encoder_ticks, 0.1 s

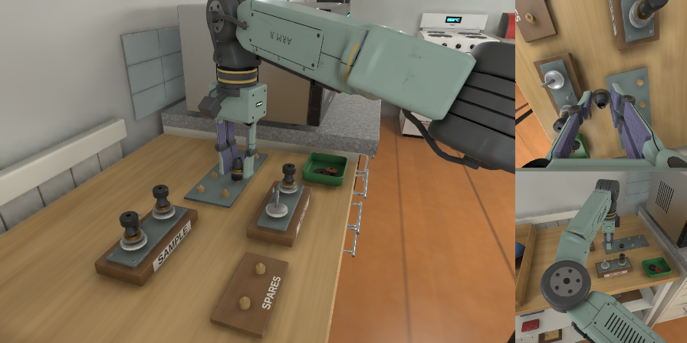R joints -47 110 85 82 71 97 -109, 789 34 92, 1 0 -100, 95 -31 1, 30. Torso joints 598. Camera 620 544 369, 22 -85 -48, -97 -26 1
1517,3299,3019,2978,2858,3151,805,30,598

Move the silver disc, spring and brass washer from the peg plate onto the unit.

1427,3318,2977,3068,2824,3163,792,24,598
